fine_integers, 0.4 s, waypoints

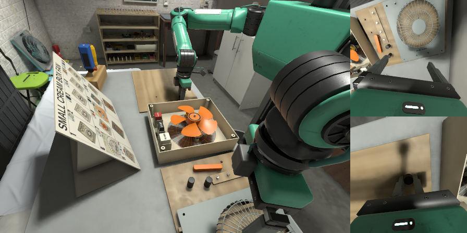R 497 -195 822, 0 0 -100, 21 98 0, 25. L 687 350 1017, 0 1 -100, 57 82 1, 110. Base. Camera 874 393 1302, -39 -64 -66, -89 45 8
49662,-19455,82190,-3320,-31228,-20,2469,68703,35015,101699,-9362,-29942,-142,11000,0,0,0

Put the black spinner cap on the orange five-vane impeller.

49949,-18624,87425,-3498,-31229,-44,36,68717,34984,101697,-9362,-29937,-154,11000,7,14,2
